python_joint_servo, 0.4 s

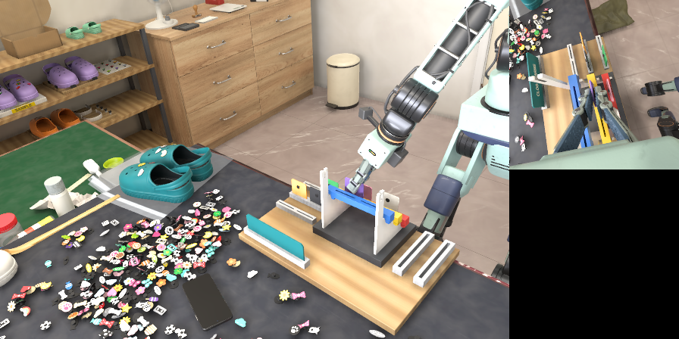R joints -17 36 -27 107 -18 39 -82, 508 -161 150, 1 -45 -89, -100 -2 0, 8. Torso joints 306. Base. Camera 1229 339 771, -53 -65 -54, -72 68 -11
arm.servo_j([-0.297, 0.622, -0.470, 1.868, -0.322, 0.675, -1.427])
arm.gripper.move(0.008)
torso.move(0.306)
base.move(0.000, 0.000, 0.000)

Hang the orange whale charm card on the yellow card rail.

arm.servo_j([-0.297, 0.623, -0.470, 1.868, -0.322, 0.674, -1.426])
arm.gripper.move(0.020)
